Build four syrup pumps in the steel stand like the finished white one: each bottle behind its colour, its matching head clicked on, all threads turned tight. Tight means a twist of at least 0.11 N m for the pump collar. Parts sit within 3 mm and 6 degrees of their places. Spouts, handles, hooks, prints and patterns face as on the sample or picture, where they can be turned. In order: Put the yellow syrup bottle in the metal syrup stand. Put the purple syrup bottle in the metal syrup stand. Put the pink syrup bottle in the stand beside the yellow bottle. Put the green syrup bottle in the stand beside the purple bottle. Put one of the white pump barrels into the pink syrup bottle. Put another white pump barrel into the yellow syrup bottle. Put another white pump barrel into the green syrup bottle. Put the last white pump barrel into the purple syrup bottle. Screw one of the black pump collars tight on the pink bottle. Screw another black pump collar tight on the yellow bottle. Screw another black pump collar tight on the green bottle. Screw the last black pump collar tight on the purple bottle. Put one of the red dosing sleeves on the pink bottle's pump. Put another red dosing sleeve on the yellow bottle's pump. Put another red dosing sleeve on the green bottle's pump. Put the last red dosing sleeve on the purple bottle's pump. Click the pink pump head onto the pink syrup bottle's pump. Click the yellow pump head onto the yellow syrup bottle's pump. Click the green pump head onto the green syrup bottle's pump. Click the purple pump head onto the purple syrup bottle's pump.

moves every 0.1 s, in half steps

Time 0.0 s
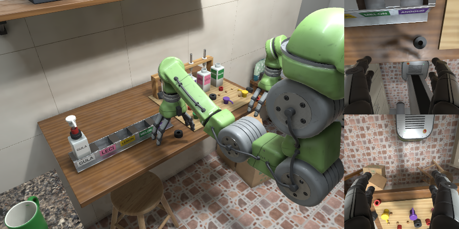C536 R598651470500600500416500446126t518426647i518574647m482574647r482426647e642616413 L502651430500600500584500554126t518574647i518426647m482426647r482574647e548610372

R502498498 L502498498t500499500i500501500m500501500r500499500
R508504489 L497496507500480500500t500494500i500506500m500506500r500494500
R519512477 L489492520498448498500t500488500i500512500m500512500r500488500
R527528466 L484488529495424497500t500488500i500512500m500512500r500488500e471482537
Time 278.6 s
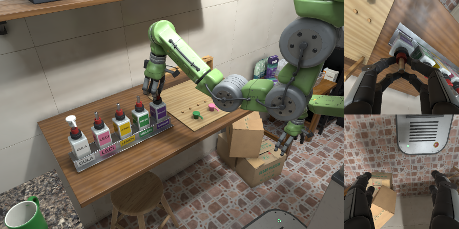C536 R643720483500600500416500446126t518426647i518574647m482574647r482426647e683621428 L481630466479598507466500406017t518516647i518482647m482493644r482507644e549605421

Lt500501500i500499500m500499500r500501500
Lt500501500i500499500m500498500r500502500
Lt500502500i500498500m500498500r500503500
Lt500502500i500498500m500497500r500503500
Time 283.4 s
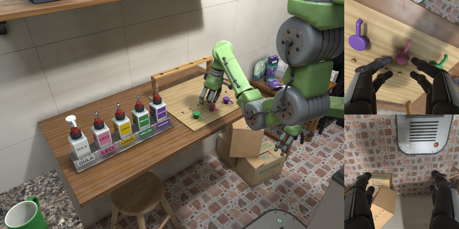C536 R643720483500600500416500446126t518426647i518574647m482574647r482426647e684622427 L541658492484598510447500415040t518528646i518472646m482472646r482528646e577624419

L502514498
hold
hold
Lt500498500i500502500m500502500r500497500
Lt500492500i500508500m500508500r500492500
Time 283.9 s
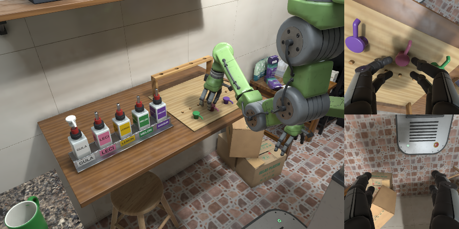C536 R643720483500600500416500446126t518426647i518574647m482574647r482426647e684622428 L541660492484598510446500416040t518528646i518472646m482472646r482528646e577625418

Lt500488500i500511500m500512500r500488500
Lt500489500i500511500m500511500r500489500
Lt500492497i500512496m500512496r500488496
Lt500478489i500532484m500528485r500471485
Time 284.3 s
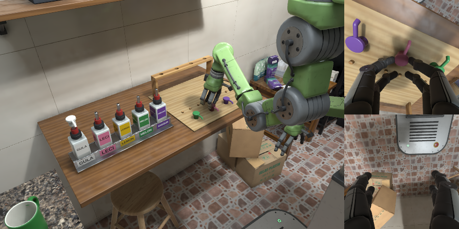C536 R643720483500600500416500446126t518426647i518574647m482574647r482426647e684622428 L541660492484598510446500416025t518521647i518479647m482487645r482513645e577625418

Lt500466479i500547467m500541470r500459470
Lt500464478i500548465m500535473r500464472
L500496498t500462477i500551464m500534475r500466475
L500478498m500533477r500467476
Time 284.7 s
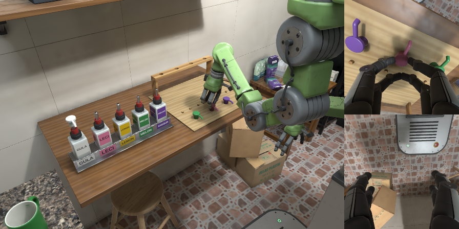C536 R643720483500600500416500446126t518426647i518574647m482574647r482426647e684622428 L541659492484598510446500416022t518519645i518480646m482495640r482504640e577625418

L499460496t500463478
L488448490m500533476r500467475
L474444477
L456438464
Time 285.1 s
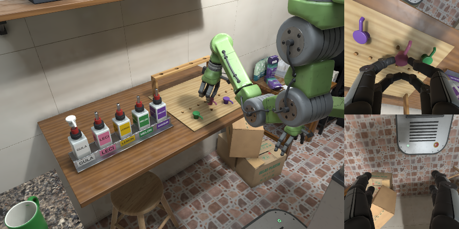C536 R643720483500600500416500446126t518426647i518574647m482574647r482426647e684622428 L538648489484598510446500416022t518519645i518480646m482495640r482504640e575621419

L442438452
L433440443
L428444438
L426448436
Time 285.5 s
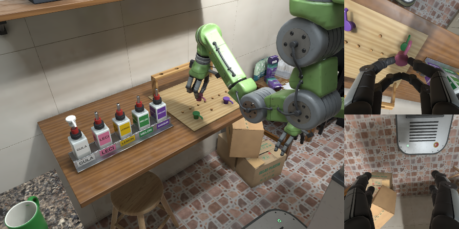C536 R643720483500600500416500446126t518426647i518574647m482574647r482426647e684622428 L523636477484598511446501416022t518519645i518480646m482495640r482504640e572614416

L426450436
L424452438
L420456439
L419458441
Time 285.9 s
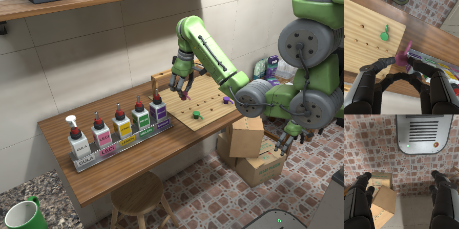C536 R643720483500600500416500446126t518426647i518574647m482574647r482426647e684622428 L506626464484598511446501416022t518519645i518480646m482495640r482504640e566606413

L417460441
L415464442
L413466444
L409470447
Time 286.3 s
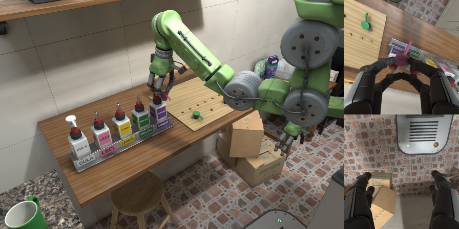C536 R643720483500600500416500446126t518426647i518574647m482574647r482426647e684622428 L488619452485598510446501416022t518519645i518480646m482495640r482504640e556598413

L408472449
L406476451
L404480453
L403484458
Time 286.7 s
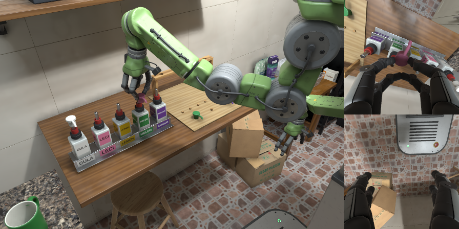C536 R643720483500600500416500446126t518426647i518574647m482574647r482426647e684622428 L470615443485598510446501416022t518519645i518480646m482495640r482504640e541592412

L401488460
L401490460
L401490460
L405492461
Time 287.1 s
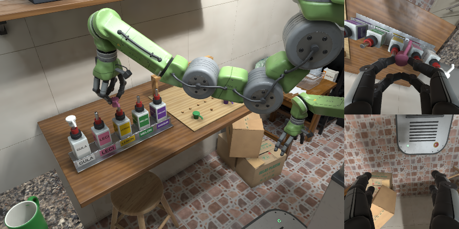C536 R643720483500600500416500446126t518426647i518574647m482574647r482426647e684622428 L445613433485598510446501416022t518519645i518480646m482495640r482504640e524585411

L412494464
L434500475
L457502484
L481502495
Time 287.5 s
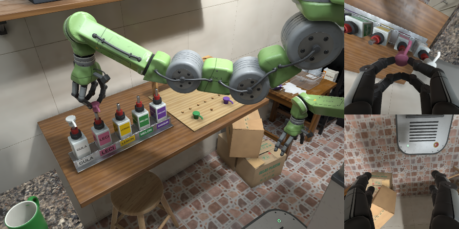C536 R643720483500600500416500446126t518426647i518574647m482574647r482426647e684622427 L432613427485598510446500416022t518519645i518480646m482495640r482504640e513579408

hold
hold
hold
hold
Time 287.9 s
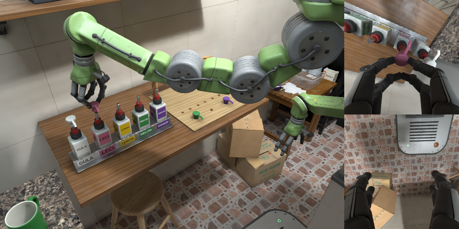C536 R643720483500600500416500446126t518426647i518574647m482574647r482426647e684622427 L432613428484598510446500416022t518519645i518480646m482495640r482504640e513579408

hold
L504500499
hold
hold
hold
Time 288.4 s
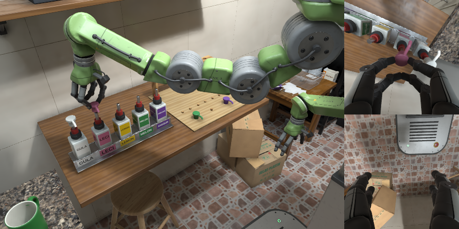C536 R643720483500600500416500446126t518426647i518574647m482574647r482426647e684622427 L432614428484598510446500416022t518519645i518480646m482495640r482504640e513579408

L504500499500494500500
L502502502498488500500
hold
L504500499
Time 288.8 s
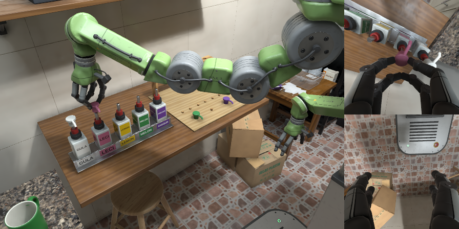C536 R643720483500600500416500446126t518426647i518574647m482574647r482426647e684622427 L432614428484598508451499413022t518519645i518480646m482495640r482504640e513579409

L504506499
L504512499
L504510499
L504508497
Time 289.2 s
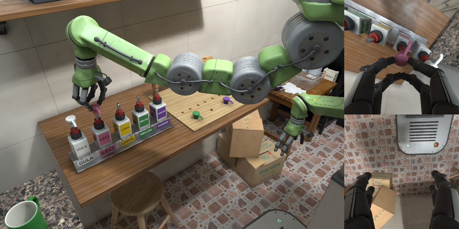C536 R643720483500600500416500446126t518426647i518574647m482574647r482426647e684622427 L432616428483598508451499413022t518519645i518480646m482495640r482504640e514581409

L504514499
L502520500
L502528500
L504534499
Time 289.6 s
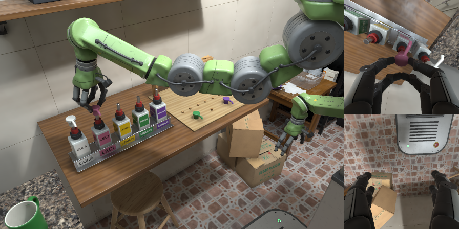C536 R643720483500600500416500446126t518426647i518574647m482574647r482426647e684622428 L432618428483598508451499413023t518519645i518480646m482495640r482504640e514582409

L504538499
L502542500
L500542502
L500542502
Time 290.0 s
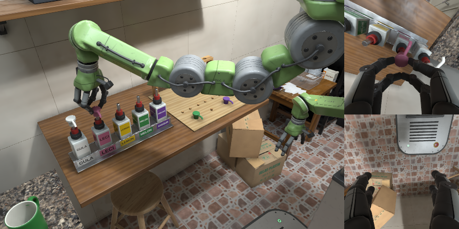C536 R644720483500600500416500446126t518426647i518574647m482574647r482426647e684622428 L432619428482598508451498413023t518519645i518480645m482495640r482504640e514583409

hold
hold
L504516499
L504500499500498500500t501471485i500542476m500526482r500473482
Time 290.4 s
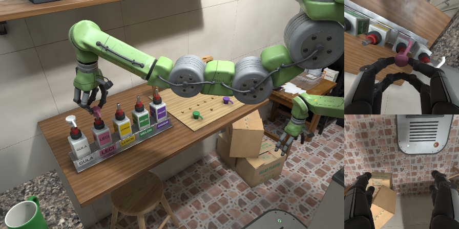C536 R644720483500600500416500446126t518426647i518574647m482574647r482426647e684622428 L433619428483598508451499413022t518518645i518480646m482495640r482504640e514583409

L502498500t500490496i500516495m500510495r500490495
L504498499500500502500t500501500i500500501m500500501r500500501
Lt500501500i500499500m500499500r500501500
Lt500501500i500499500m500499500r500501500
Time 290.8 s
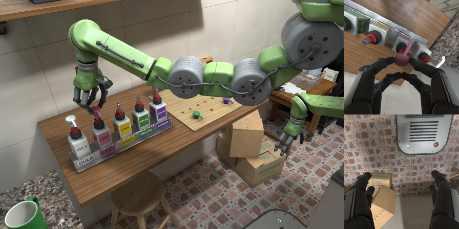C536 R643720483500600500416500446126t518426647i518574647m482574647r482426647e684622428 L432618428482598508451498413027t518521646i518478646m482493642r482506642e515584409

Lt500501499i500498499m500499499r500501499
Lt500505500i500495500m500492501r500508501
Lt500507500i500494500m500486503r500514503
Lt500506501m500485504r500516504
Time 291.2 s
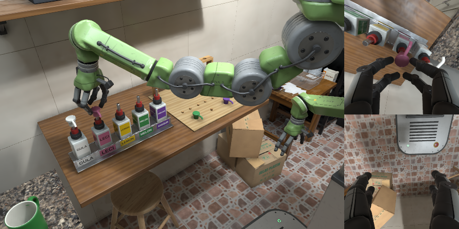C536 R643720483500600500416500446126t518426647i518574647m482574647r482426647e684622427 L432619428482598508451498413035t518526646i518474646m482487642r482513643e515584409

Lt501502501i500499501m500488504r500513504
Lt501499501m500492502r500508502
Li500501500m500495501
Lt500499500m500497501
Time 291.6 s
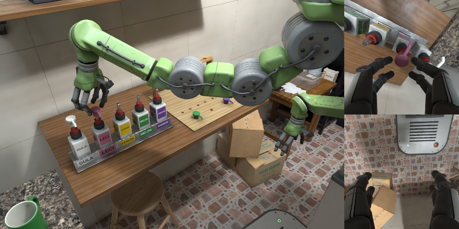C536 R643720483500600500416500446126t518426647i518574647m482574647r482426647e684622427 L433619428482598508451498413038t519527647i518473647m482475646r482525646e515584409

Lr500502501
hold
L502496500t500501500i500499500m500499500r500502500
L504480499
L508464501500504500500
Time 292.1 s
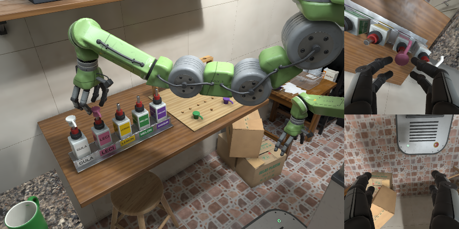C536 R643720483500600500416500446126t518426647i518574647m482574647r482426647e684622427 L433616428482598508451498413039t518527646i518473646m482473647r482528646e515583409

L520458511500510500500
L536464525500514500500
L555476543500522500500
L571486554500528500500
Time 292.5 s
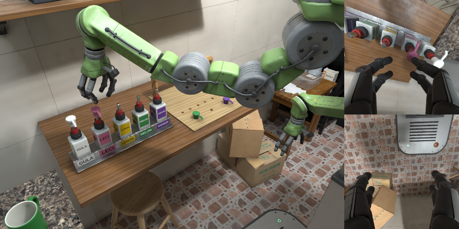C536 R643720483500600500416500446126t518426647i518574647m482574647r482426647e684622427 L441610434483598510440498420039t518528646i518472646m482472647r482528646e518581411

L584496563500534500500
Re500502500 L588502566500540498500e557510518
Re500504500 L588508566500544498500e559504516
L588512566500548498500
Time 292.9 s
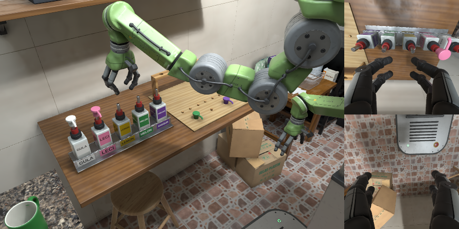C536 R643720483500600500416500446126t518426647i518574647m482574647r482426647e684622427 L459611448486598514420498440039t518528646i518472646m482472647r482528646e530584415

L588514566500550498500
L588514566502552498500
L588516566502554498500
L588516566500556498500
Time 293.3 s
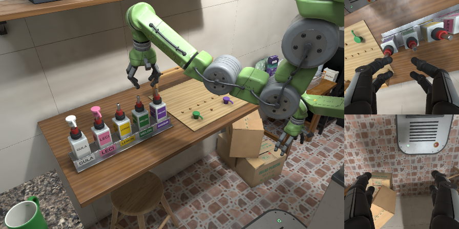C536 R643720483500600500416500446126t518426647i518574647m482574647r482426647e684623427 L477615463493598518403498475039t518528646i518472646m482472647r482528646e541587418

L588516564500556498500
L588516562500556498500
L590518560500558498500
Re500502500 L591518557502560500500e540496510
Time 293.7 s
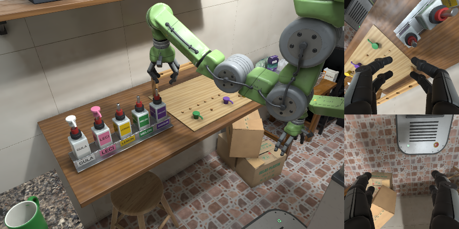C536 R643720483500600500416500446126t518426647i518574647m482574647r482426647e684623427 L496618476502598519402498517039t518528646i518472646m482472647r482528646e550588421

L593520553502560500500e536504511
L594520551500558498500e533510515
L594522549500558498500e531508516
L594522547500560498500e531508516
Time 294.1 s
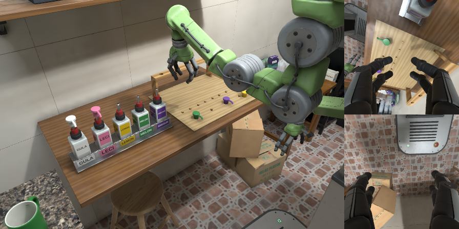C536 R643720483500600500416500446126t518426647i518574647m482574647r482426647e684623427 L513622486509598516415499553039t518528646i518472646m482472647r482528646e557589424

L597524544500560498500e533508515
L597526544502558500500
L597526540502556500500
L599526538500556498500
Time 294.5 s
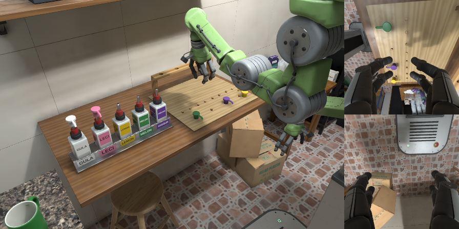C536 R643720483500600500416500446126t518426647i518574647m482574647r482426647e684623427 L536629497516598510450499587039t518528646i518472646m482472647r482528646e564591427

L600526536500554498500
L600528534500552500500
L598528534502550500500
L598528534502548498500
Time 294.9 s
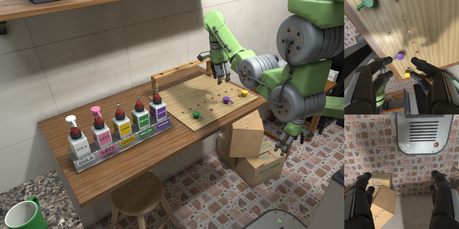C536 R643720483500600500416500446126t518426647i518574647m482574647r482426647e684623427 L558635505518598503486499599039t518528646i518472646m482472647r482528646e571592432

L600530534500546498500
L600532534500544500500
L596534535502540500500
L594536533502536500500
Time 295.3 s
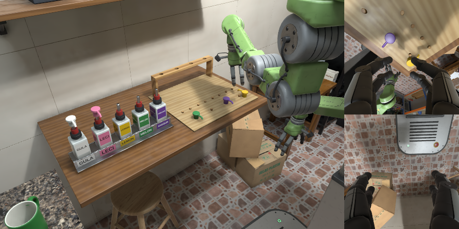C536 R643720483500600500416500446126t518426647i518574647m482574647r482426647e684623427 L576642511518598497515500599039t518528646i518472646m482472647r482528646e578594439

L585540528502532500500
L572542524502526498500
L549540515502516498500
L525532508
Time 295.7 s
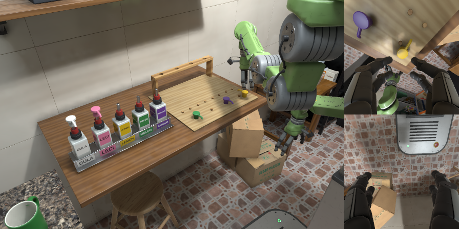C536 R643720483500600500416500446126t518426647i518574647m482574647r482426647e684623427 L592651517518598493534500594039t518528646i518472646m482472647r482528646e583597444

L510518501502500500500
hold
hold
L498498498
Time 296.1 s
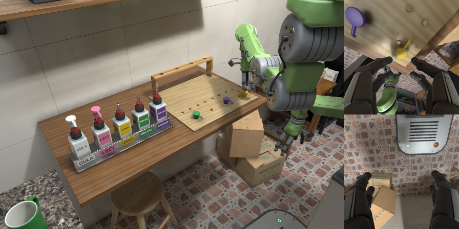C536 R643720483500600500416500446126t518426647i518574647m482574647r482426647e684623427 L593653517518598494534500594039t518528646i518472646m482472647r482528646e584598444

L498502498
L498514498
L495528497
L495532497
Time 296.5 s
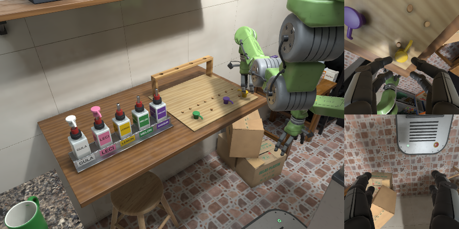C536 R643720483500600500416500446126t518426647i518574647m482574647r482426647e684623427 L592657517518598494534500594039t518528646i518472646m482472647r482528646e584599444

L497526496t500497500i500502500m500503500r500498500
L499514496t500492500i500508500m500508500r500492500
Lt500488500i500511500m500512500r500489500
Li500511500r500489500
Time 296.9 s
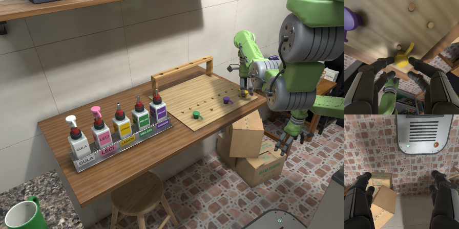C536 R643720483500600500416500446126t518426647i518574647m482574647r482426647e684623427 L592660517518598494534500594027t518520647i518478647m482480647r482520646e584601444

L500498498500502500500t500490496i500515495m500515495r500486495
Lt500477488i500535481m500531482r500469483
Lt500465478i500550465m500543468r500458469
Lt500464478i500549465m500534474r500466475
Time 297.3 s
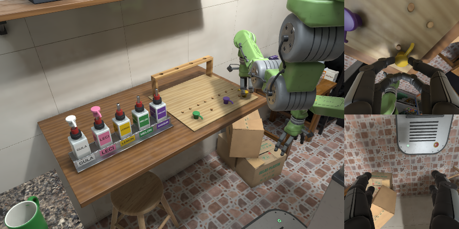C536 R643720483500600500416500446126t518426647i518574647m482574647r482426647e684623427 L592660517518598493535500594023t518519646i518480646m482496640r482505640e584601444

L500494498t500462477i500551464m500533475r500467476
L499480496502498500500m500533476
L497462494502496500500t500468483i500546471m500527482r500473483
L484452488500490500500t500473488i500539479m500521489r500479489
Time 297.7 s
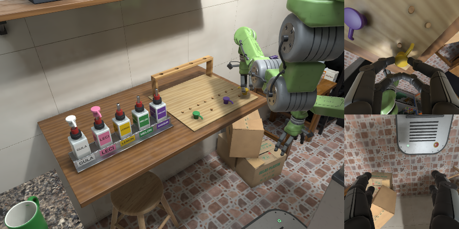C536 R643720483500600500416500446126t518426647i518574647m482574647r482426647e684623427 L592656517518598494533499594022t519518645i518480646m482496640r482505640e584600443

L469450478500482500500t500479492i500531486m500513494r500487494
L448454465500472500500t500480492i500530486r500487494
L431456454498464500500t500475488i500535482m500518489r500482490
L419460445498458500500t500471486i500540478m500523486r500477486
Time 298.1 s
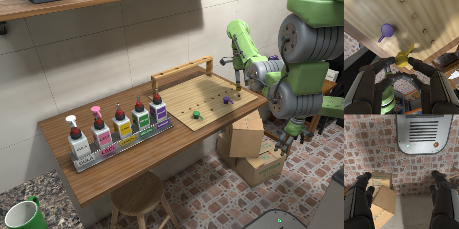C536 R643720483500600500416500446126t518426647i518574647m482574647r482426647e684623427 L580645509519598499511499599023t519519646i518480646m482495641r482506641e580598436

L415466442498452500500t500468483i500544474m500527482r500473482
L410470440498446500500t500465480i500548469m500531478r500469478
L410472438498442500500t500462476i500551463m500534473r500466473
L410476438498440500500t500462477r500466474
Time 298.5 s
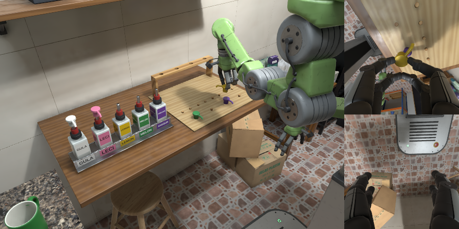C536 R643720483500600500416500446126t518426647i518574647m482574647r482426647e684623427 L561639497518598506471499596022t519518646i518480646m482496641r482505641e575599425

L410476438498438500500t500463477
L410476440498436500500e485512464
Re498496500 L410478440498432500500e485518470
L410478440498430500500e486512476
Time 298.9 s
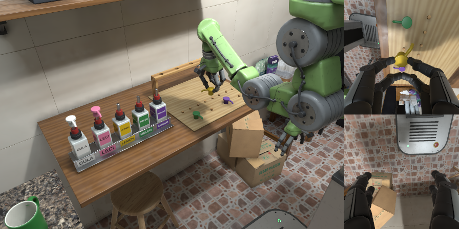C536 R643719483500600500416500446126t518426647i518574647m482574647r482426647e684623427 L542634485514598514430499572022t519518646i518480646m482496641r482505641e572602417

L410476440498430500500e486500476
L410478438498430500500
L410476440498430500500
L410476440498428500500
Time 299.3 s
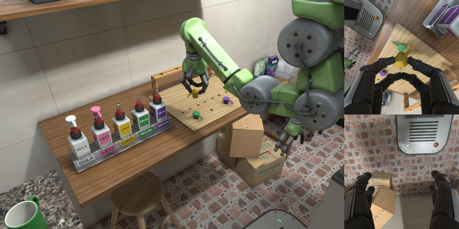C536 R643720483500600500416500446126t518426647i518574647m482574647r482426647e684623427 L523629472506598519404500528022t519518646i518480646m482496641r482505641e569602412

L411476442498430502500
L411476442498430502500
L411476444500432500500
L409476447500434500500
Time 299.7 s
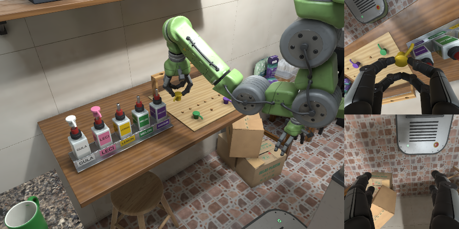C536 R643720483500600500416500446126t518426647i518574647m482574647r482426647e684623427 L506625462497598520401501484022t519518646i518480646m482496641r482505641e562601411

L408476449498434500500t500465480i500549467m500531477r500469477e456484502
Re500500502 L408476453498436500500i500550466m500531476r500468476e454476503
Re500502500 L407476455498440502500t500463478i500551463m500533474r500466474e452470503
Re500504500 L405476457498444502500e448466504
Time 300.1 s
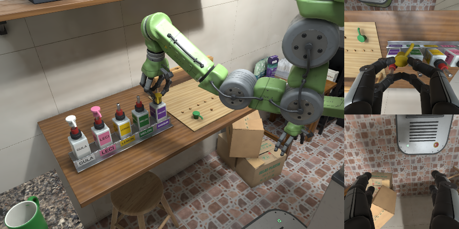C536 R643720483500600500416500446126t518426647i518574647m482574647r482426647e684623427 L483619450489598515423501437022t519518646i518480646m482496641r482505641e552596412

Re500504500 L403474462500446502500e442462504
L402474468500450502500e432468508
L399476472500452502500e427472511
L401478474500458502500
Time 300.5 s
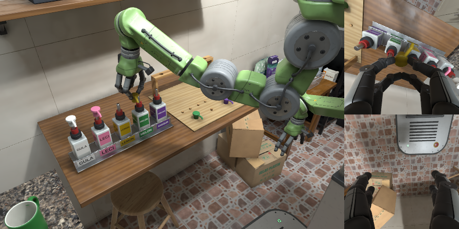C536 R643720483500600500416500446126t518426647i518574647m482574647r482426647e684624427 L461615443485598510451501413022t519518646i518480646m482496641r482505641e538588413

L412482477500466502500
L435490483501480504500
L460498490
L483500496
